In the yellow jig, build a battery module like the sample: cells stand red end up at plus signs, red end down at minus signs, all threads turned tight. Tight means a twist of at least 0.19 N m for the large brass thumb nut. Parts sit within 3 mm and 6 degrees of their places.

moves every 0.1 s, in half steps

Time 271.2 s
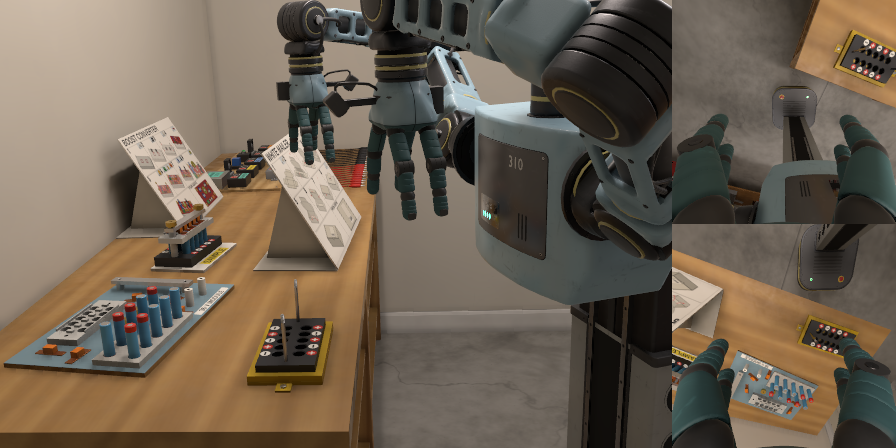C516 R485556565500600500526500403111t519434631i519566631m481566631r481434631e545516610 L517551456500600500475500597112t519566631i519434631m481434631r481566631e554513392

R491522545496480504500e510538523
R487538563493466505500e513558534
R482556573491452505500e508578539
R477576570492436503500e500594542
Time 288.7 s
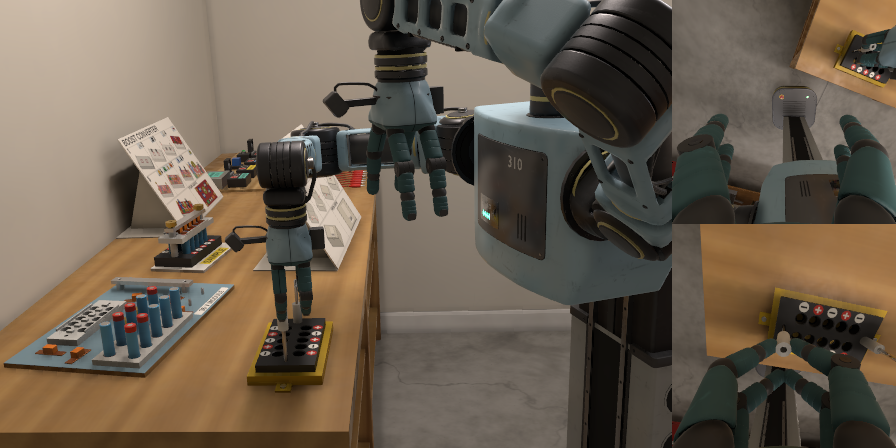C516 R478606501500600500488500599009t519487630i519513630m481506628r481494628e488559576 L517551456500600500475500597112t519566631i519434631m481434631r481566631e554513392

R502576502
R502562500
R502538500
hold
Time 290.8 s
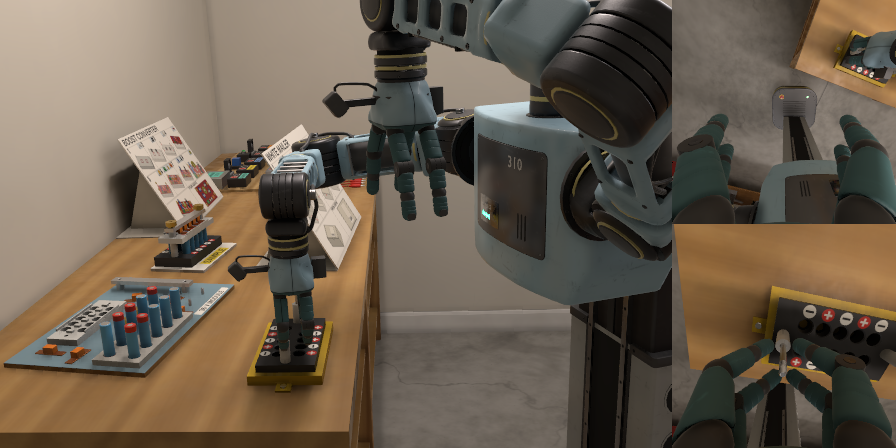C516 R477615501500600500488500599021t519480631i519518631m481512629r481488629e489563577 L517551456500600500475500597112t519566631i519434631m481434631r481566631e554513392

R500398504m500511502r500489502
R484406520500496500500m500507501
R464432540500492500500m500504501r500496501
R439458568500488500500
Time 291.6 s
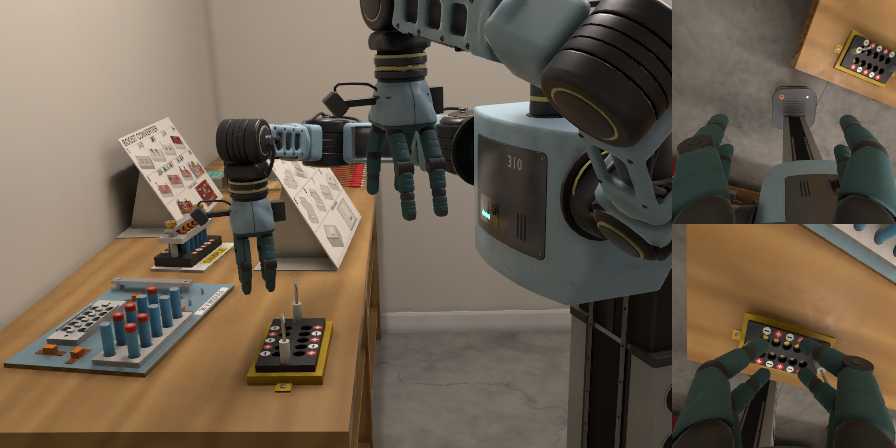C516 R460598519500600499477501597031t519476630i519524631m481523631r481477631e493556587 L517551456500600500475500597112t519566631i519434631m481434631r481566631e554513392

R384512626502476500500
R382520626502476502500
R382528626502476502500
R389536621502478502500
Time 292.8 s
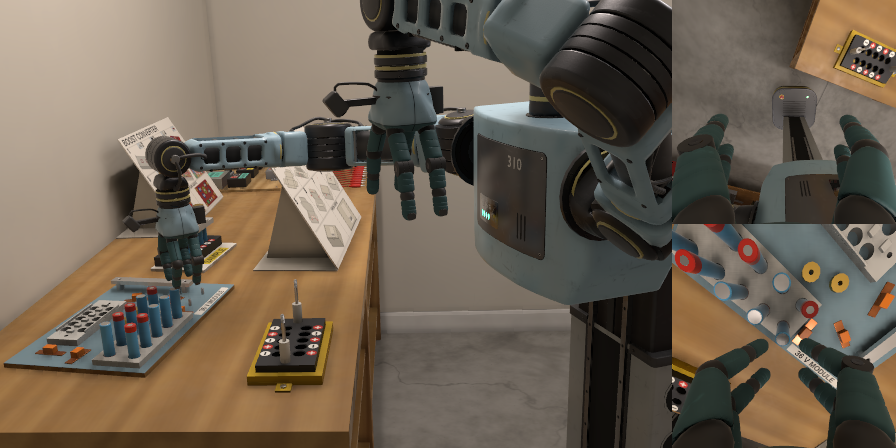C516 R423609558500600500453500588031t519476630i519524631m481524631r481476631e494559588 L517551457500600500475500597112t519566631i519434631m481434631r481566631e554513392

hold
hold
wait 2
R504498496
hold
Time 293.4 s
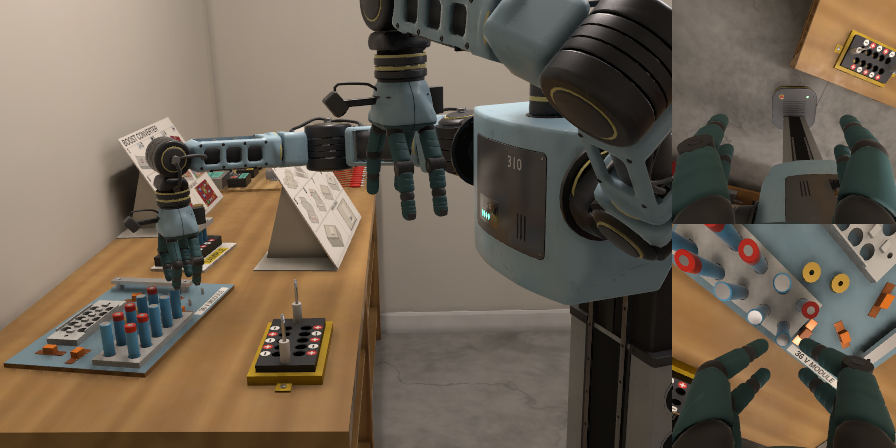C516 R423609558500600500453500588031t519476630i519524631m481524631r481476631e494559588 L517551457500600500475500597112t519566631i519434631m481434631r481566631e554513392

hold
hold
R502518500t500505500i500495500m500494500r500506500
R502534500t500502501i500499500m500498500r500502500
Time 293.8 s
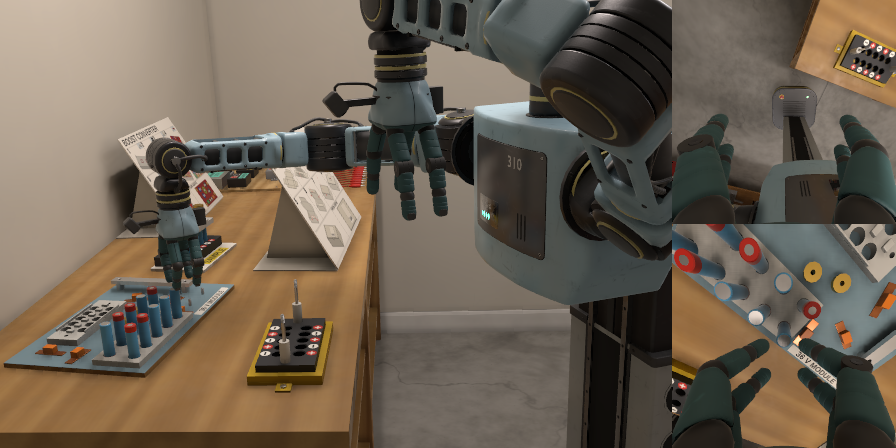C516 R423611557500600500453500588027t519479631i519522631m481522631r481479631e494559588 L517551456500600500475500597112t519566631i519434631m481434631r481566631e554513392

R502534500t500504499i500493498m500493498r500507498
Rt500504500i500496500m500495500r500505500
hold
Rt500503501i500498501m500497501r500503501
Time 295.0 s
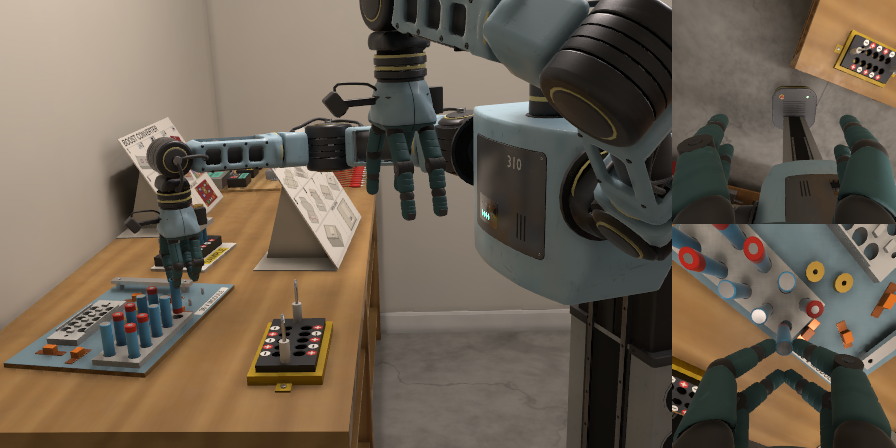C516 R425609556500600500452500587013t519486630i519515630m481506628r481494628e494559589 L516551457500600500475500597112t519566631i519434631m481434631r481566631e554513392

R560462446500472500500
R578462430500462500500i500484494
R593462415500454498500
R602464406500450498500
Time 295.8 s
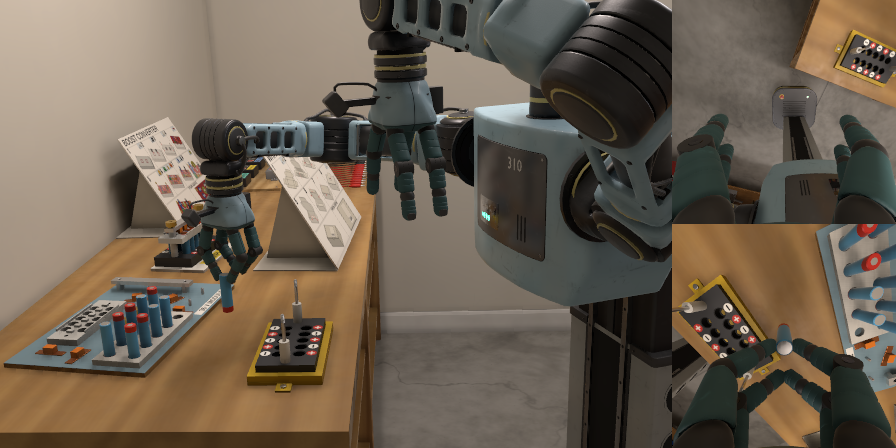C516 R453598529499600501416499554013t519486631i519515631m481506628r481494628e496556592 L517551456500600500475500597112t519566631i519434631m481434631r481566631e554513392

R603482402498448498500
R596488410498452498500
R580494424498460498500
R565498438500468498500
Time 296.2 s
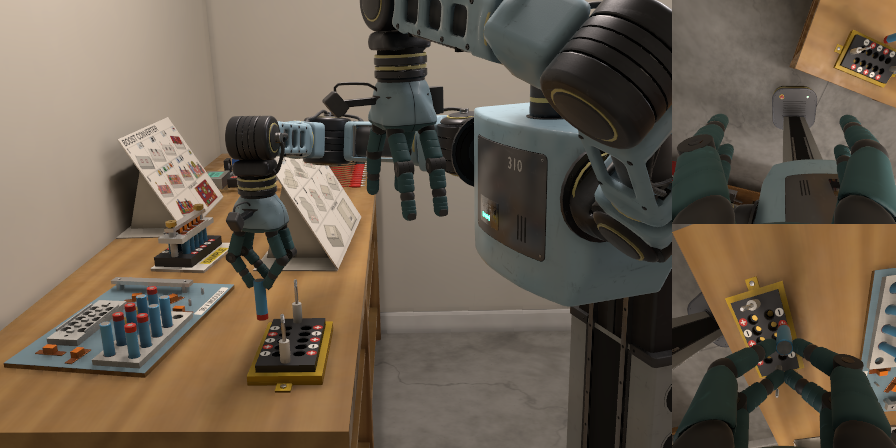C516 R467597516499600500405499531013t519486631i519515631m481506628r481494628e493556587 L517551456500600500475500597112t519566631i519434631m481434631r481566631e554513392

R542500460500478498500
hold
hold
R504498498
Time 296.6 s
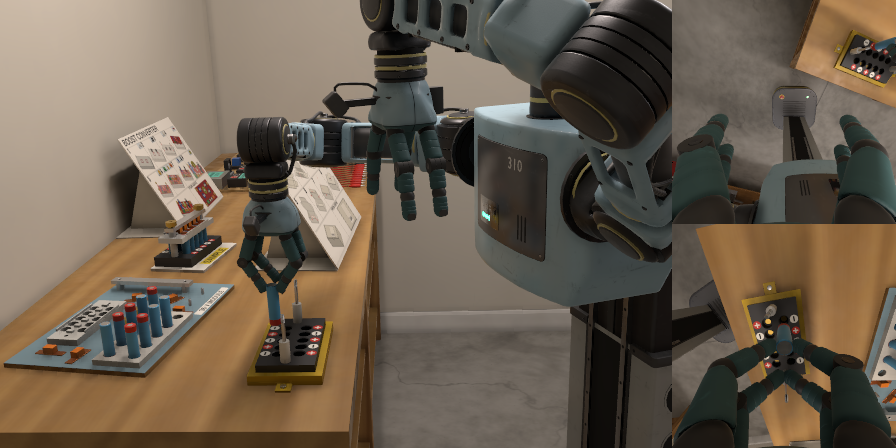C516 R471597512500600501403500524013t519486631i519515631m481506628r481494628e491556584 L517551456500600500475500597112t519566631i519434631m481434631r481566631e554513392

R502498498498500500500
hold
hold
R502516500
R502536500
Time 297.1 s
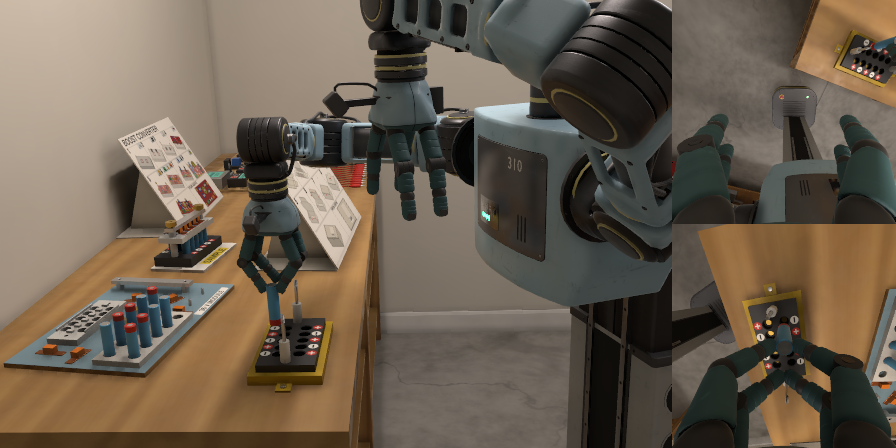C516 R471597512500600500403500525013t519486631i519515631m481506628r481494628e491556584 L517551456500600500475500597112t519566631i519434631m481434631r481566631e554513392

R502562500
R500576500
R502570500
R502552500
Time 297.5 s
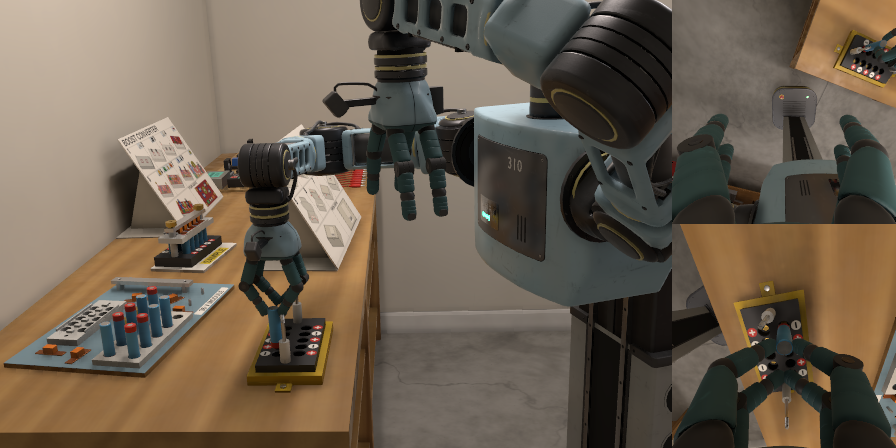C516 R470608512501600500403501525013t519486631i519515631m481506628r481494628e492560585 L517551456500600500475500597112t519566631i519434631m481434631r481566631e554513392

R504538500500500502500
R504532500
R504522500
hold
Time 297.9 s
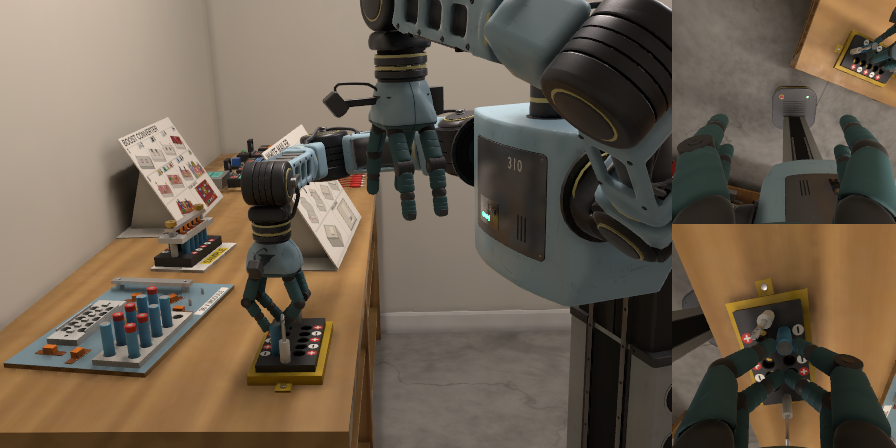C516 R471614512500600500403500525013t519486631i519515631m481506628r481494628e492562585 L517551456500600500475500597112t519566631i519434631m481434631r481566631e554513392

hold
hold
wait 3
R502500502
hold
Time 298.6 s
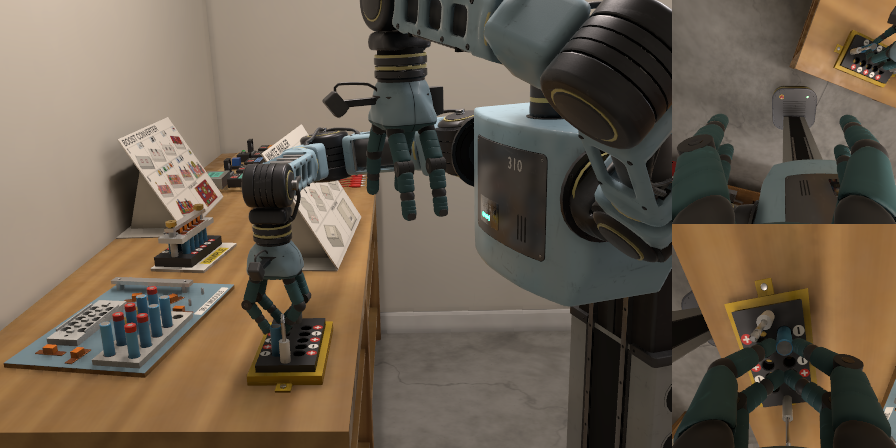C516 R471614512500600500403500525013t519486631i519515631m481506628r481494628e492563585 L517551456500600500475500597112t519566631i519434631m481434631r481566631e554513392

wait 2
R502498500t500507497i500488495m500495498r500506498
Rt500502499i500496498m500498499r500502499
Rt500499500i500501500m500501500r500499500
R502494500t500497500i500503500m500503500r500497500
R502476500t500495500i500505500m500505500r500495500
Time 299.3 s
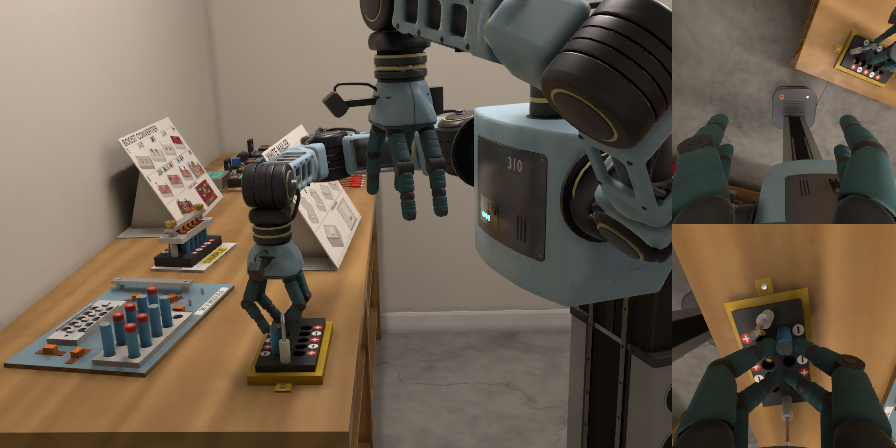C516 R471614512500600500403500525017t519484631i519517631m481508628r481493628e493563585 L517551456500600500475500597112t519566631i519434631m481434631r481566631e554513392

R498456500500502500500t500491500i500509500m500512502r500487502e496478498
R479448506500514500500t500493500i500506500m500513502r500487502
R456450513500528500500t500496500m500511502r500489502
R425458524500546500500r500493501
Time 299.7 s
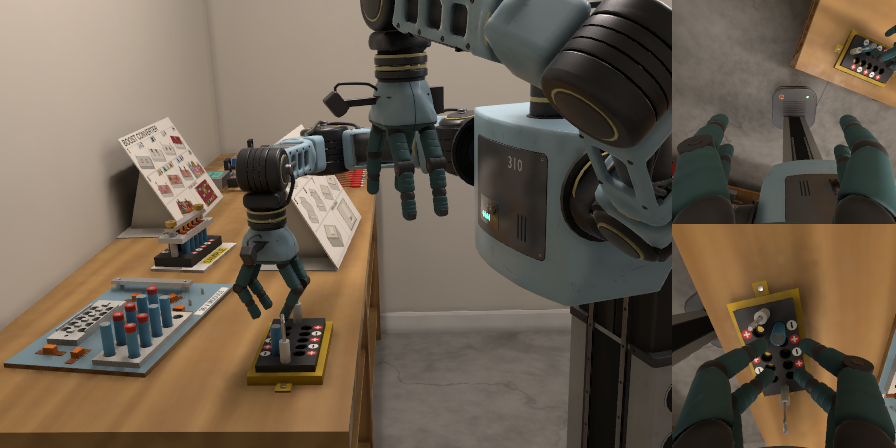C516 R468607513500600500405500530032t519476631i519524631m481520630r481480630e492559585 L517551456500600500475500597112t519566631i519434631m481434631r481566631e554513392

R402464532500560500500m500504501r500496501
R381474538500572500500
R369484540500578502500
R361494542500582502500
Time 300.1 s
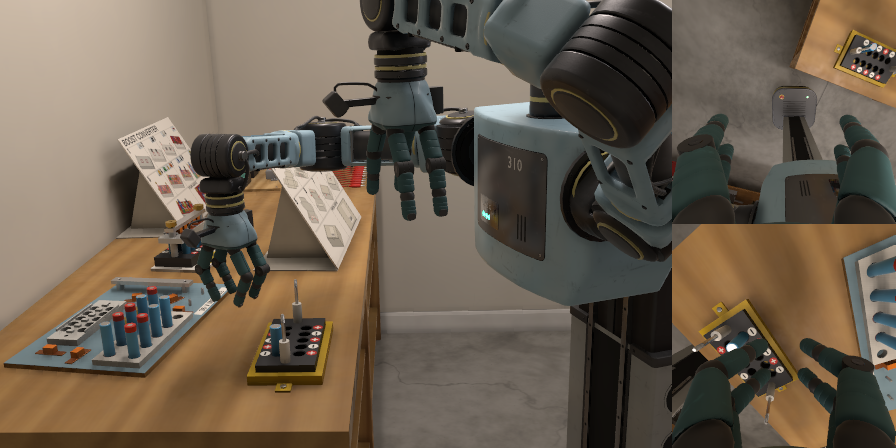C516 R451603518501600500421501562032t519476631i519524631m481523631r481477631e491557582 L517551456500600500475500597112t519566631i519434631m481434631r481566631e554513392

R359504541502584502500
R363514540502582502500
R372526535502576502500
R392532529502564504500
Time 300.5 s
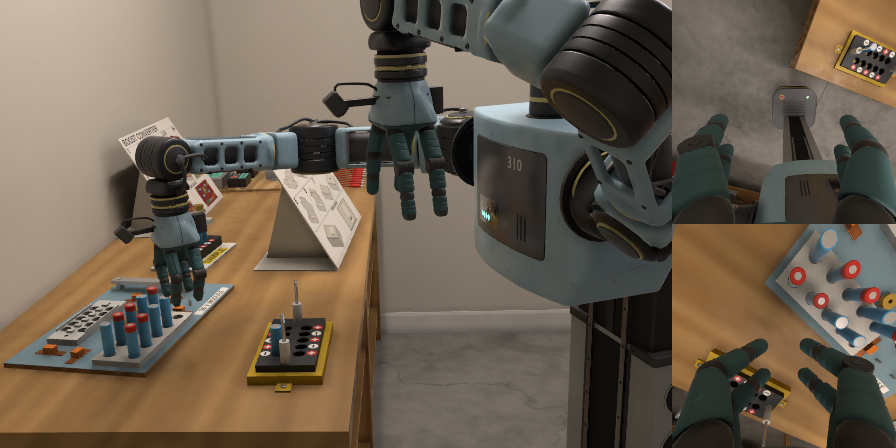C516 R428604524502600500456501590032t519476631i519524631m481524631r481477631e487557572 L516551456500600500475500597112t519566631i519434631m481434631r481566631e554513392

R415536523502550504500
R448526517502534504500
R473516509
R492506503
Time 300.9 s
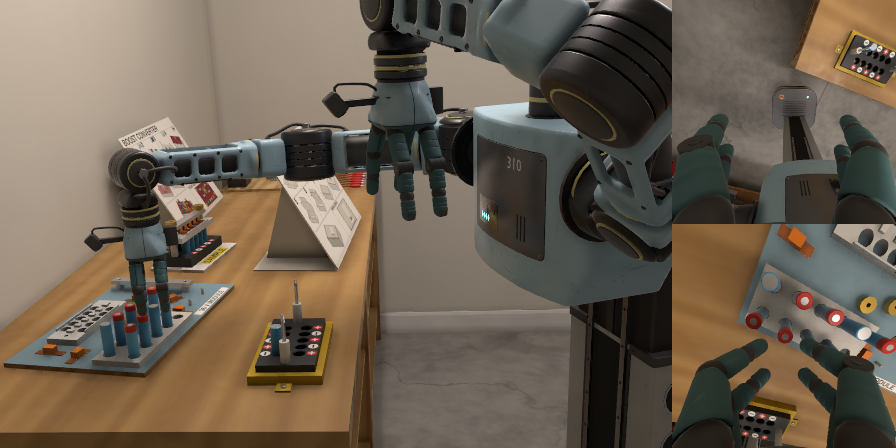C516 R417609527501600500477500597032t519476631i519524631m481524631r481477631e485557563 L516551456500600500475500597112t519566631i519434631m481434631r481566631e554513392

hold
hold
hold
R502520500t500511500i500489500m500490500r500510500
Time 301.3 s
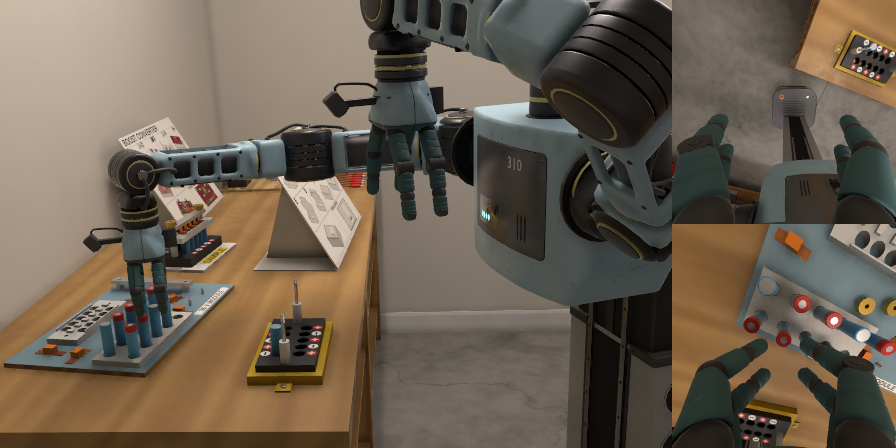C516 R417609527500600500478500598031t519476631i519524631m481523631r481477631e485557563 L517551456500600500475500597112t519566631i519434631m481434631r481566631e554513392

R504536500t500503499i500496499m500496499r500504499
R504536500t500503500i500497500m500497500r500503500
Rt500504500i500496500m500496500r500504500
Rt500503501i500496501r500503501
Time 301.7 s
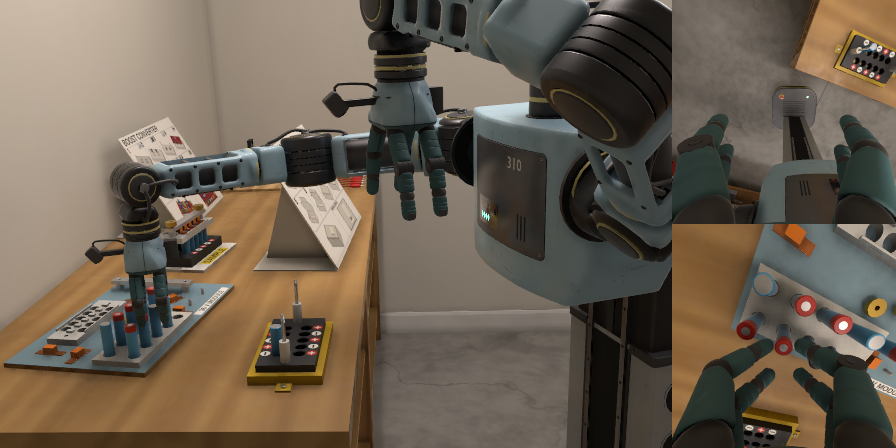C516 R417614527500600500478500598018t519483631i519518631m481517631r481483631e485559563 L516551456500600500475500597112t519566631i519434631m481434631r481566631e554513392

Rt500504500r500504500
Rt500501500i500498500r500501500
Rt500505498i500492497m500493497r500507497
R502488500t500509496i500486494m500488495r500512495
R502474500t500510496i500485493m500487494r500514494
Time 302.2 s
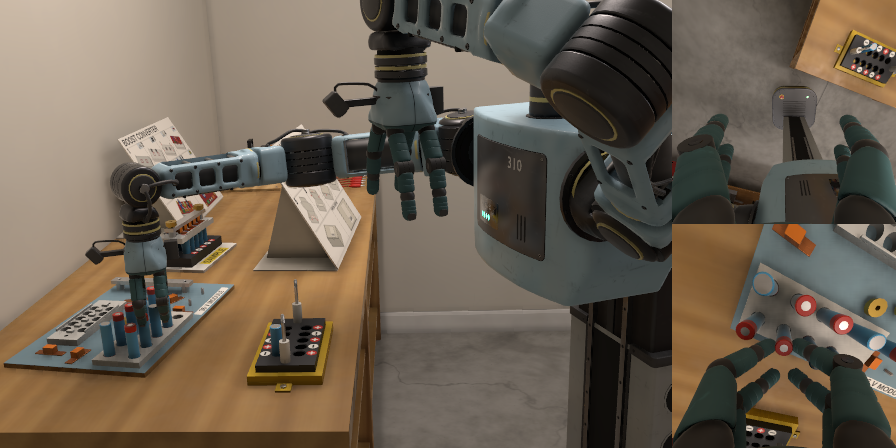C516 R417614527500600500478500598013t519485630i519515631m481510629r481490629e485560563 L517551456500600500475500597112t519566631i519434631m481434631r481566631e554513392

R502456500t500510496i500484493m500490496r500511496
R508444499r500507497
R527440493
R552442485
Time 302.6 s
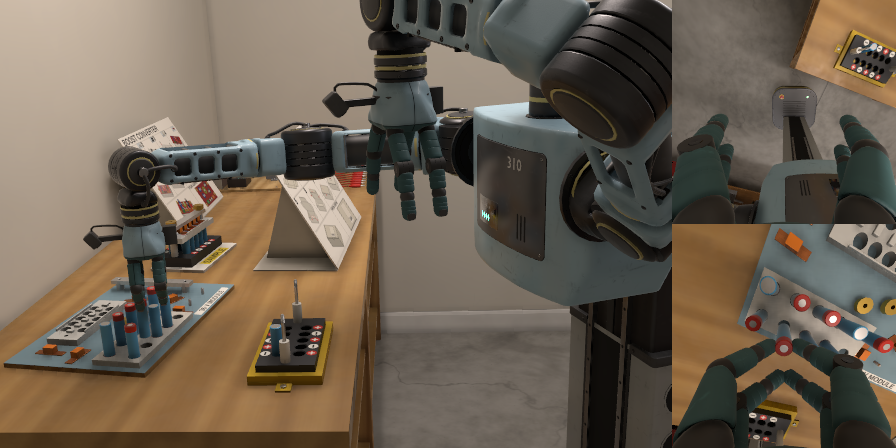C516 R417607527500600500478500598013t519486630i519515631m481506627r481494627e485556564 L516551456500600500475500597112t519566631i519434631m481434631r481566631e554513392

R583446477
R608448471
R628454465
R641460461
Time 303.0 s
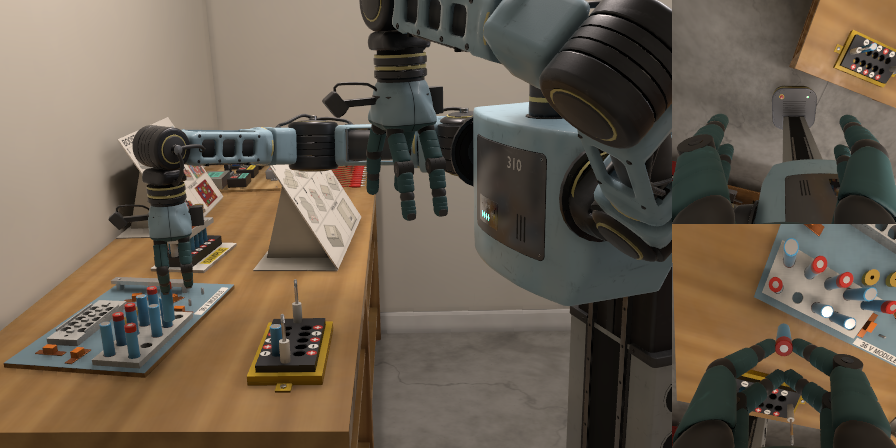C516 R432599523499600500478500598013t519486630i519515631m481506627r481494628e488555575 L517551456500600500475500597112t519566631i519434631m481434631r481566631e554513392

R647468457
R649476457
R651482458e511494527
R651488458
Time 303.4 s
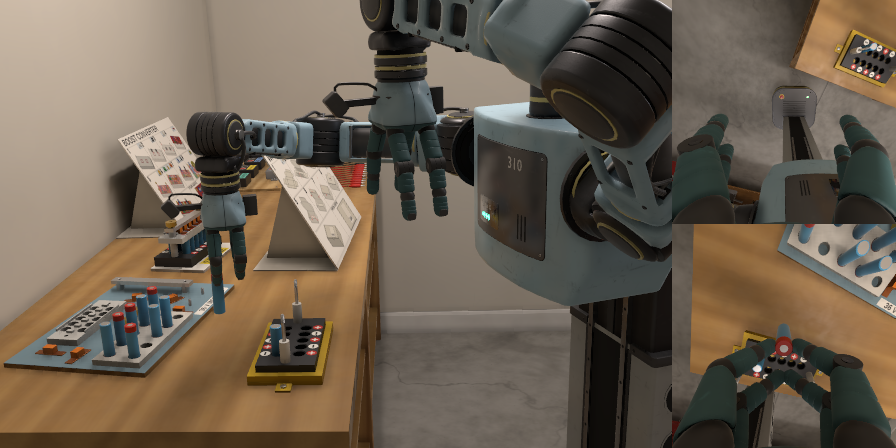C516 R454594516499600500478500598013t519486630i519515631m481506627r481494628e490555582 L517551456500600500475500597112t519566631i519434631m481434631r481566631e554513392

R645498461
R635508464
R614516470
R589520475
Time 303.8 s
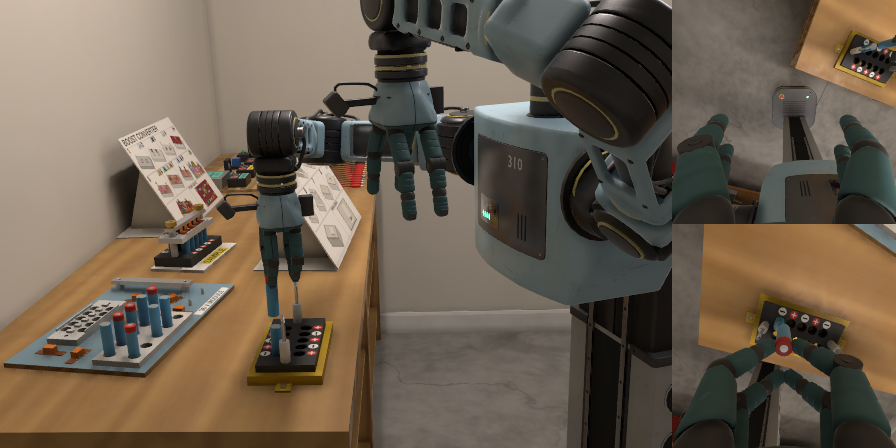C516 R476595510499600500478499598013t519486630i519515631m481506627r481494628e491555583 L517551456500600500475500597112t519566631i519434631m481434631r481566631e554513392

R558516484
hold
hold
R506500499
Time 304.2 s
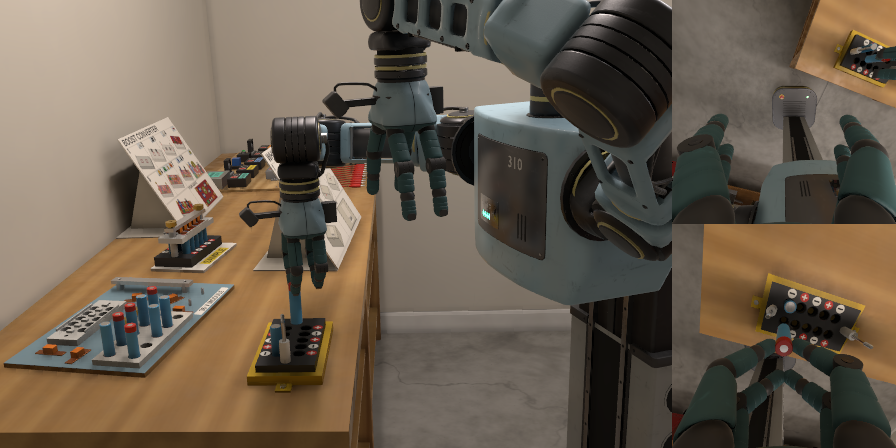C516 R483597508500600500478500598013t519486630i519515631m481506627r481494628e491556582 L517551456500600500475500597112t519566631i519434631m481434631r481566631e554513392

hold
hold
R502516500
R502534500
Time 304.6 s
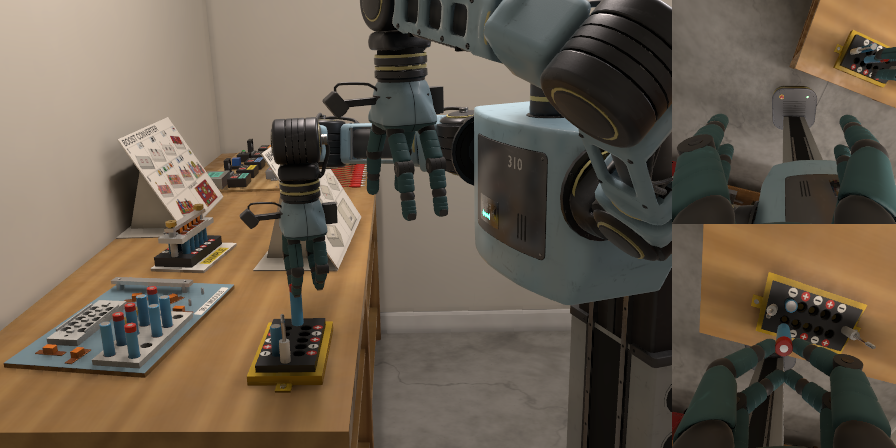C516 R483598508500600500478500598013t519486630i519515631m481506627r481494628e491556582 L517551456500600500475500597112t519566631i519434631m481434631r481566631e554513392

R502560502
R502574500
R500570500
R500552500
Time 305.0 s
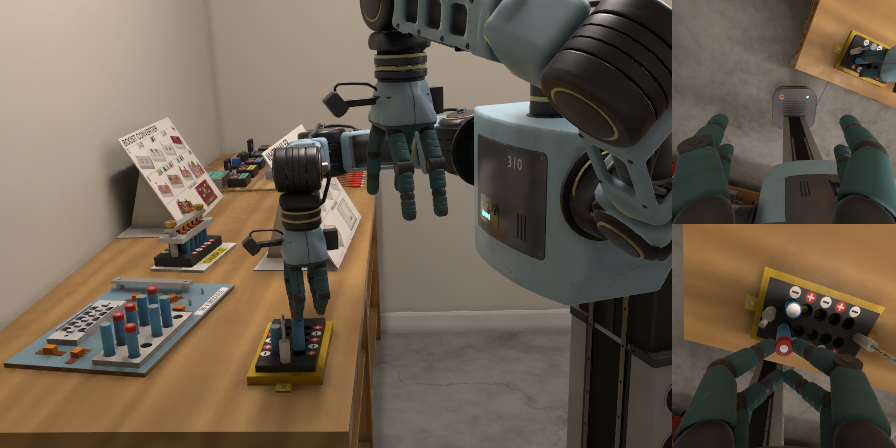C516 R482609508500600500478500598013t519486630i519515631m481506627r481494628e491561583 L517551456500600500475500597112t519566631i519434631m481434631r481566631e554513392

R500540500
R502532500
R502522500
hold
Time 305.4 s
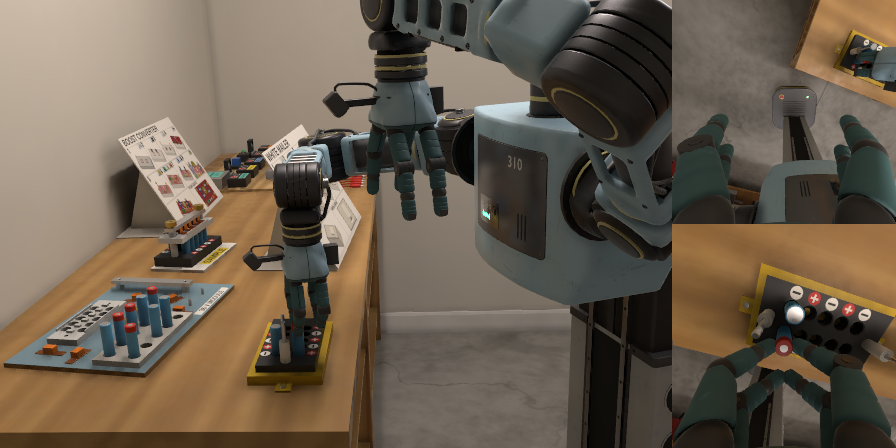C516 R482614508500600500478500598013t519486630i519515631m481506627r481494628e492563583 L517551456500600500475500597112t519566631i519434631m481434631r481566631e554513392

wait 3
Rt500505499i500492497m500497499r500503499
R502496500t500500499i500500501m500499500r500499500
Rt500498500i500502500m500502500r500498500
R502494500t500496500i500504500m500504500r500496500
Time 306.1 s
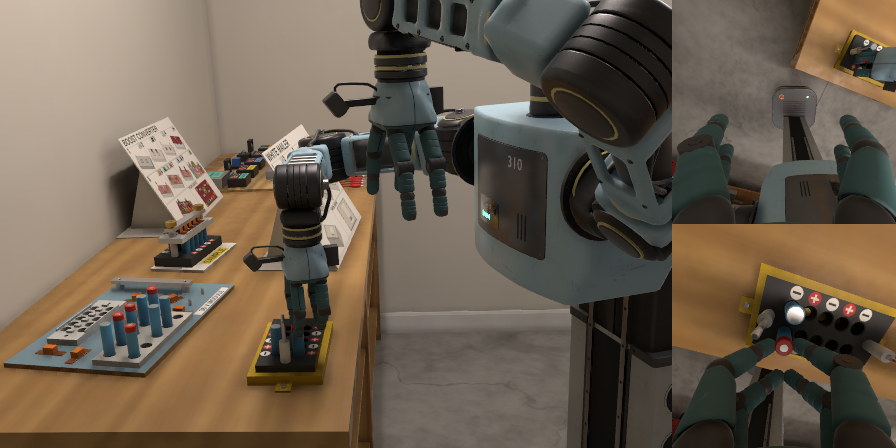C516 R482614508500600500478500598016t519484630i519516631m481507628r481492628e492563583 L517551456500600500475500597112t519566631i519434631m481434631r481566631e554513392

R502482500t500492500i500508499m500511501r500489501
R502466500m500513502r500487502
R502440500t500495500i500505500m500512502r500488502
R498422500m500508502r500492502
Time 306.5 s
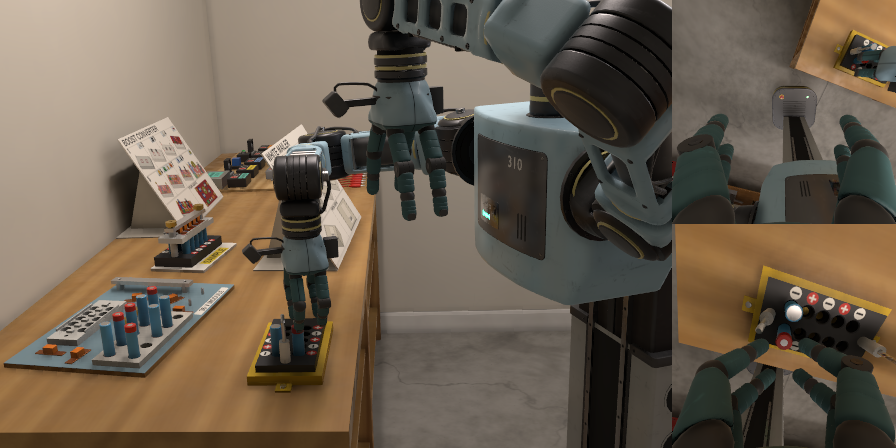C516 R482609508500600500478500598030t519477630i519523631m481519629r481481630e491561583 L517551456500600500475500597112t519566631i519434631m481434631r481566631e554513392

R478420502
R453430507t500500501m500503501
R422442512
R396452515
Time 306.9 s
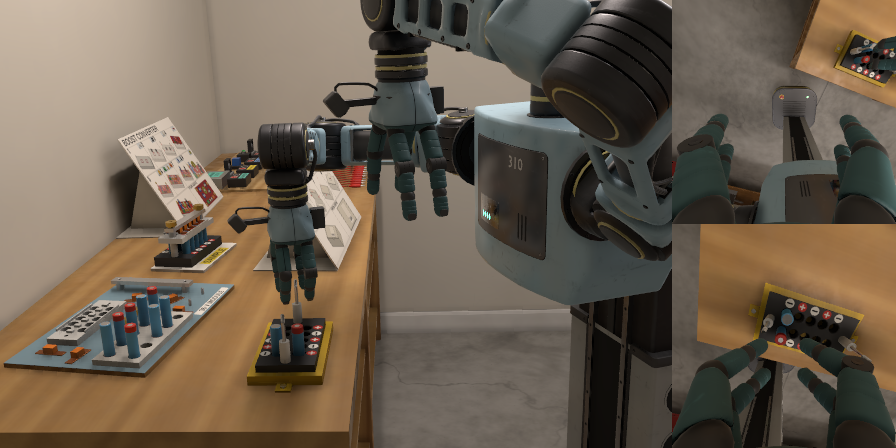C516 R476598508500600500478500598031t519476631i519524631m481523631r481477631e491557582 L517551456500600500475500597112t519566631i519434631m481434631r481566631e554513392

R375466519r500499500
R363480522
R357496523
R353508523
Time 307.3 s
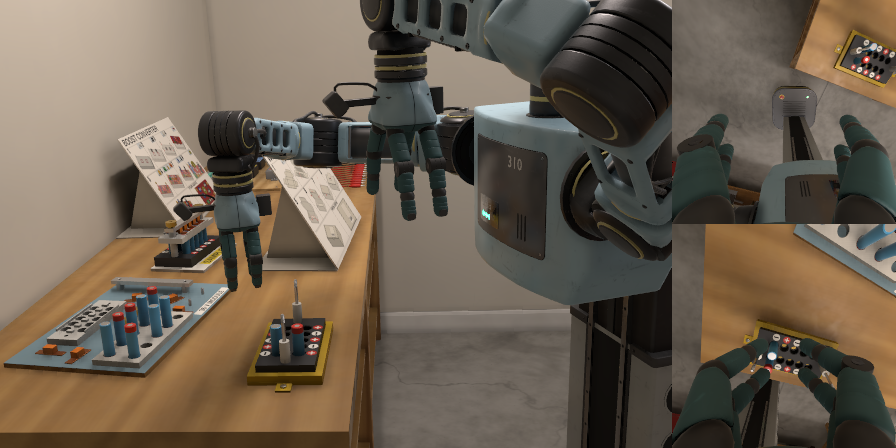C516 R455594511501600500478500598031t519476631i519524631m481524631r481476631e489555578 L517551456500600500475500597112t519566631i519434631m481434631r481566631e554513392

R351520522
R351532522
R357548523
R369560520
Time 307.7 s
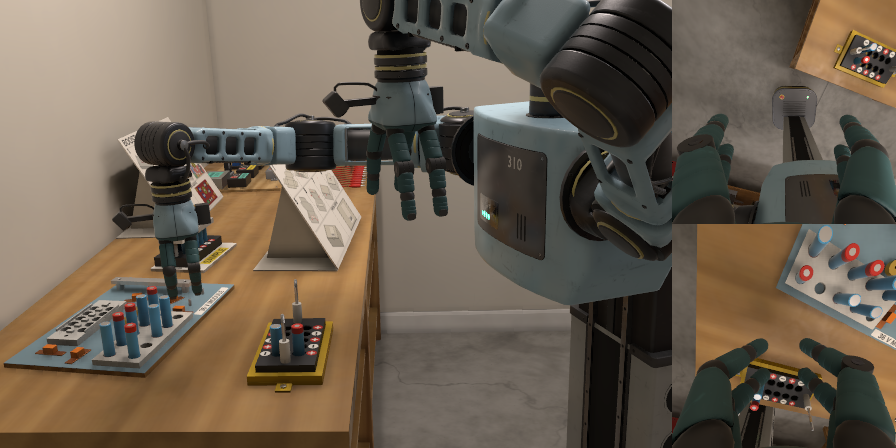C516 R431598514502600500478501598031t519476631i519524631m481524631r481476631e485555567 L517551456500600500475500597112t519566631i519434631m481434631r481566631e554513392

R389568518
R414564515
R447546510
R475526507
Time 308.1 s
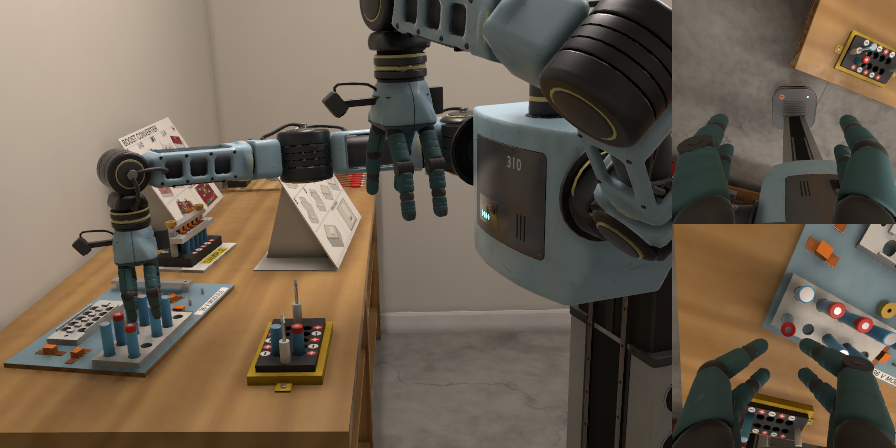C516 R416608517502600499478501598031t519476631i519524631m481524631r481476631e484556551 L516551456500600500475500597112t519566631i519434631m481434631r481566631e554513392

hold
hold
hold
R502500500
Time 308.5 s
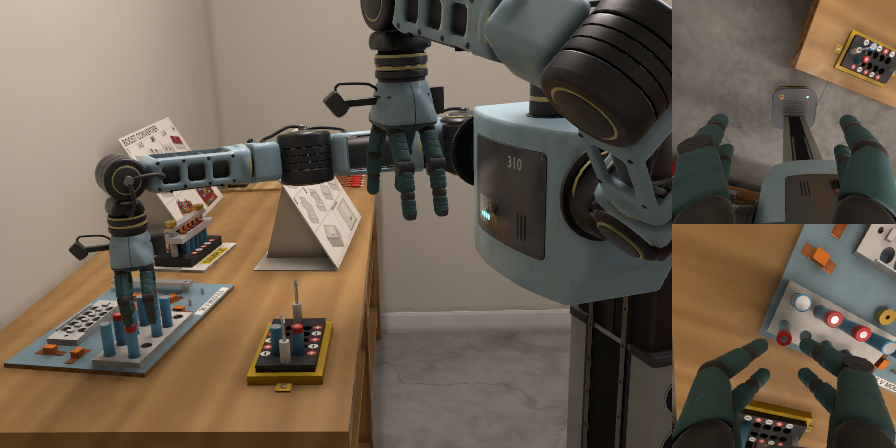C516 R415609517500600500478500598031t519476631i519524631m481524631r481476631e484556550 L517551456500600500475500597112t519566631i519434631m481434631r481566631e554513392

hold
hold
hold
R504518502t500511500i500489500m500489500r500511500
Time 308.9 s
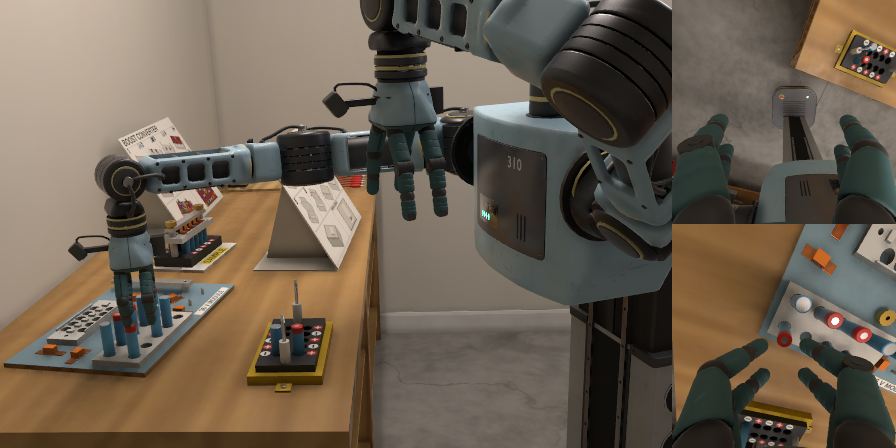C516 R414609517500600500478500598031t519476631i519524631m481524631r481476631e484556549 L517551456500600500475500597112t519566631i519434631m481434631r481566631e554513392

R504534502t500504499i500496499m500496499r500504499
R504536502t500504499i500497500m500497500r500503500
Rt500505500i500496500m500495500r500504500
Rt500504501i500496501m500496501r500504501
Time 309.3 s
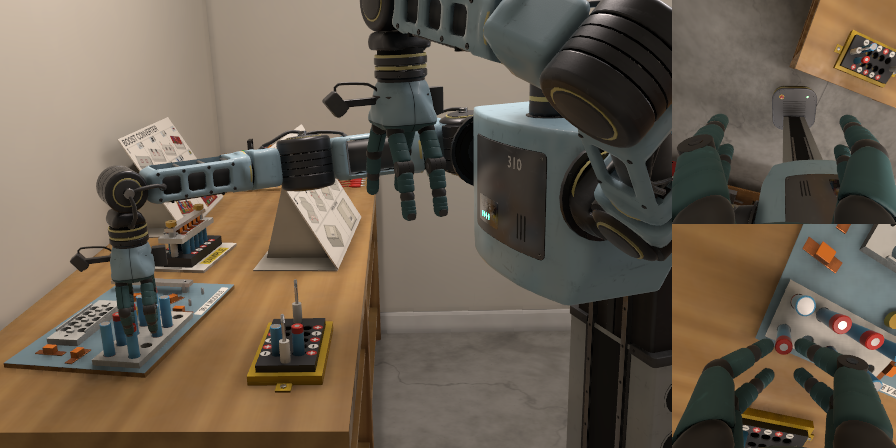C516 R414614517500600500478500598019t519483631i519518631m481518631r481482631e484558549 L516551456500600500475500597112t519566631i519434631m481434631r481566631e554513392

Rt500504500m500496500
Ri500498499r500501499
R506498503t500506497i500492496m500493497r500507497
R504488502t500509496i500485494m500487495r500512495
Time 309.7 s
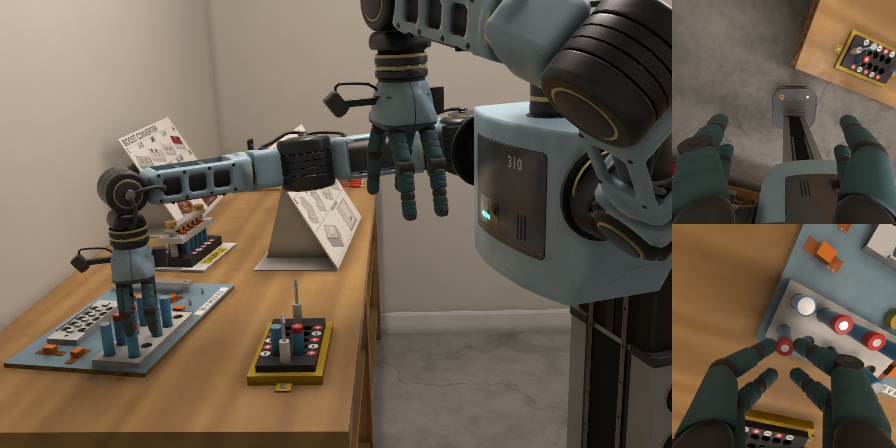C516 R414614517500600500478500598014t519486631i519517631m481513631r481486630e484558549 L517551456500600500475500597112t519566631i519434631m481434631r481566631e554513392

R504476500t500510496i500483493m500486494r500513494
R504456500t500510496r500510496
R508442499500496500500
R530436501500484500500
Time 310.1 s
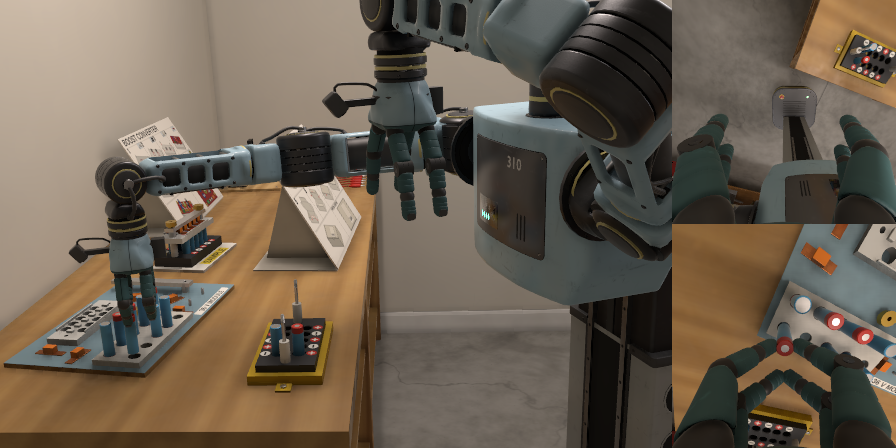C516 R414609517500600500478500597013t519487630i519516631m481506628r481493628e484556550 L517551456500600500475500597112t519566631i519434631m481434631r481566631e554513392

R556438502500468500500t500510496
R588442507500448500500
R616446508500432500500
R636452508500418500500
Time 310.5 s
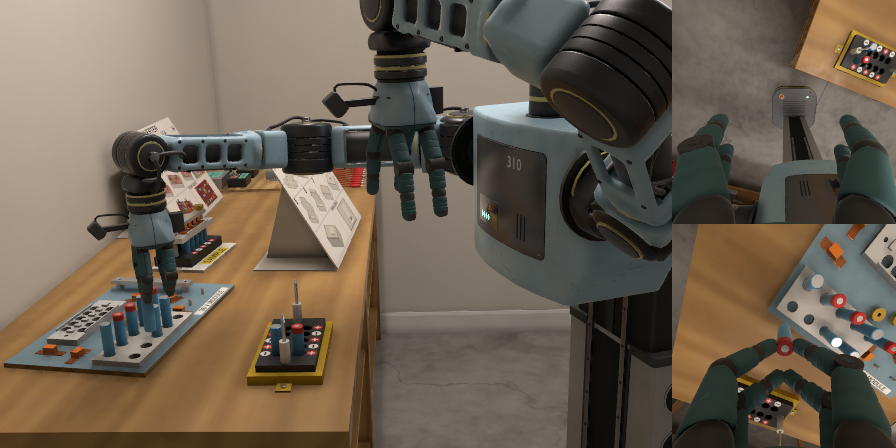C516 R425600518499600500456499590013t519487630i519516631m481506628r481493628e485554565 L516551456500600500475500597112t519566631i519434631m481434631r481566631e554513392

R650460508500408498500
R654470506500404498500
R654480504502402496500
R647492501502406496500e528500561
